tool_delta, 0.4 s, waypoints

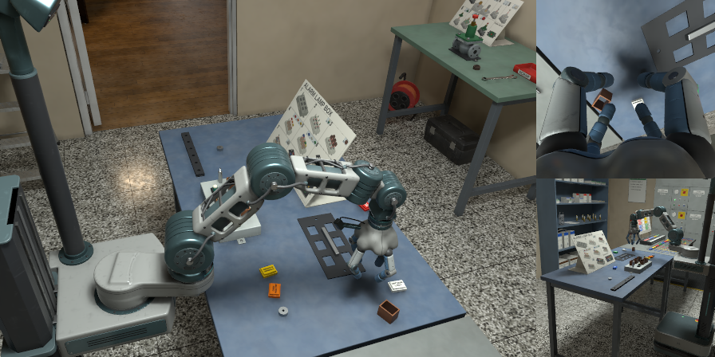R 298 937 870, -1 100 0, 83 1 56, 56, tips 0 -38 157, 38 0 157, 0 37 157, -38 0 157. Base. Camera 1045, 2 60 80, 100 -3 0

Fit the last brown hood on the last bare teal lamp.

R410505548499500486501t500499500i500500500m500501500r501500500 B500500500
